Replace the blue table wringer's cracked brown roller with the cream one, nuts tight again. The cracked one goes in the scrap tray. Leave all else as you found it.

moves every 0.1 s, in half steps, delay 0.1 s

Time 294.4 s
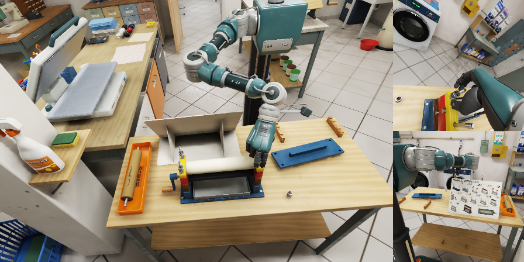C544 R543644356498600495453495412028t515525624i524568626m506568625r490541565l478540558e494594436

R502452502
R512460491t500497500i500503500m500503500
R529468472500504500500
R551486453500508500500t500497500
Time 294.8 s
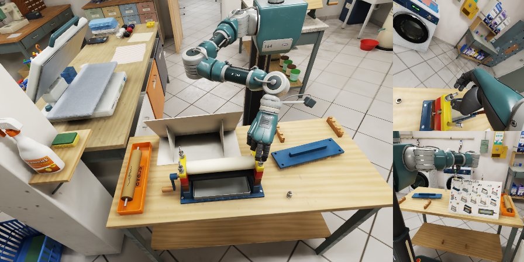C544 R544635356498600495453495412029t515525624i524569626m506569625r490540566l478540559e494590436

R573506436500512500500i500501500m500501500
R580538445500514502500e602510452
R574572470498516502500
R563600499498516500500
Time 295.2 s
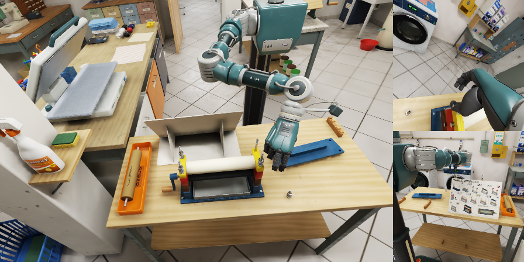C544 R554635346498600496448496415034t515522624i524571626m506571625r490540566l478540559e511590426

R555618517498514498500
R553626522498514500500e563564497
R556628523498514500500e573562497
R551624520500514500500
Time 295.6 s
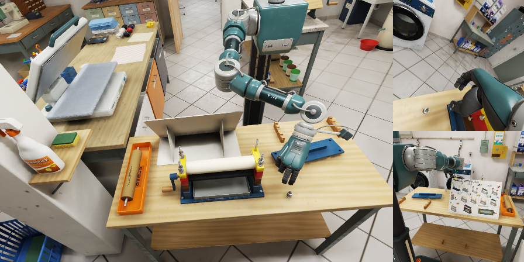C544 R568659345497600496438495422035t515522624i524571626m506572625r490540566l478540559e524602424

R538618517500510500500
R523600512500506500500
R511576506
R505546503
